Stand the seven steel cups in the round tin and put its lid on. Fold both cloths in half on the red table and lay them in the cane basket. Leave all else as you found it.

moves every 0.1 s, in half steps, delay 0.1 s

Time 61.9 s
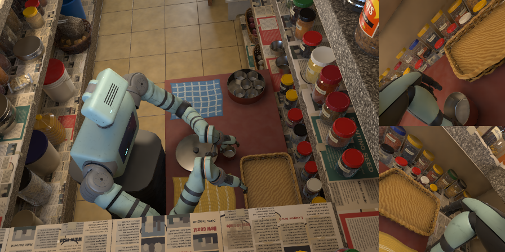C558 R507809364500600500598500478081t513490603i518589604m503590605e443809326 L509850428500600500405500470047t513502605i513420606m505464563e454839480

Le513490511
Le530472527
Le541456539
Le546446542
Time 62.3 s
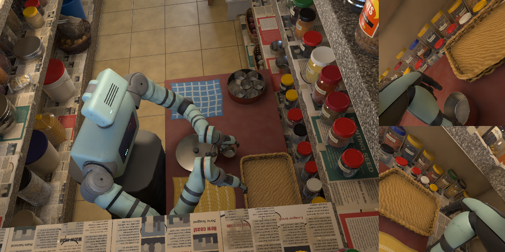C558 R507809364500600500598500478081t513490603i518589604m503590605e443809326 L509850428500600501405500470047t513502605i513420606m505464563e456836483

Le537456530
hold
hold
L496514499t500502500i500497500
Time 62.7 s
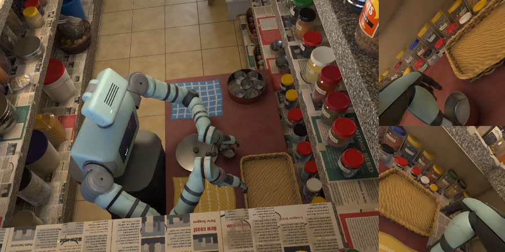C558 R507809364500600500598500478081t513490603i518589604m503590605e443809326 L509850428500600500405500470047t513502605i513420606m505464563e463828489

L496534499t500504500i500496500
L496538501i500496500
L496530501
L496518501
